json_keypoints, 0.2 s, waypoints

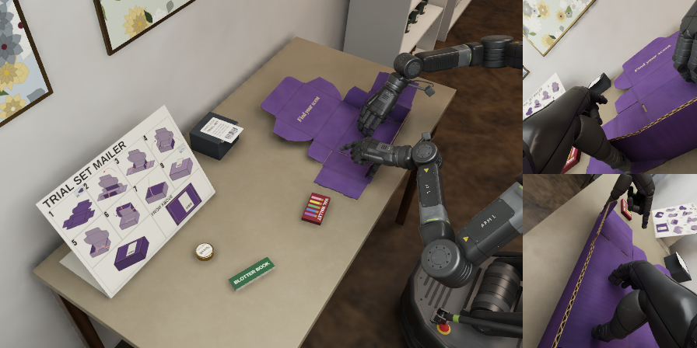R 538 -35 17, 16 0 -99, 11 99 2, 81, tips 14 -2 124, 20 94 125, 4 93 125, -12 95 122, -28 96 107. L 507 174 53, 50 3 -87, -87 -5 -50, 72, tips 15 13 123, 15 -106 124, 6 -44 75, -10 -40 66, -21 -39 60. Base. Camera 170 1196 1089, 38 -57 -73, -83 -55 0
{"right": {"points": [519.5, -35.1, 135.2, 532.8, -85.1, 15.7, 544.2, 15.3, 17.7], "thumb": [13.9, -2.3, 123.7], "index": [20.4, 94.1, 125.4], "middle": [4.0, 93.5, 125.2], "ring": [-12.4, 94.8, 121.8], "little": [-27.8, 95.8, 106.6]}, "left": {"points": [447.1, 170.8, 156.7, 466.8, 171.9, 29.7, 546.8, 177.0, 75.8], "thumb": [14.9, 12.6, 122.9], "index": [15.2, -105.7, 123.7], "middle": [5.7, -44.0, 74.6], "ring": [-9.8, -39.9, 66.4], "little": [-21.2, -38.7, 59.6]}, "base": [0.0, 0.0, 0.000]}

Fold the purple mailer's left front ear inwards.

{"right": {"points": [519.1, -38.0, 123.9, 532.0, -85.5, 4.0, 542.7, 11.9, 6.7], "thumb": [14.9, 0.6, 124.2], "index": [21.3, 93.9, 125.5], "middle": [4.1, 93.0, 125.2], "ring": [-12.5, 94.7, 121.8], "little": [-27.7, 95.5, 106.7]}, "left": {"points": [471.4, 164.6, 161.3, 489.1, 165.2, 34.0, 569.3, 169.6, 78.2], "thumb": [15.6, 11.7, 123.8], "index": [15.5, -105.2, 124.0], "ring": [-9.9, -40.3, 66.8], "little": [-20.7, -38.6, 60.1]}}
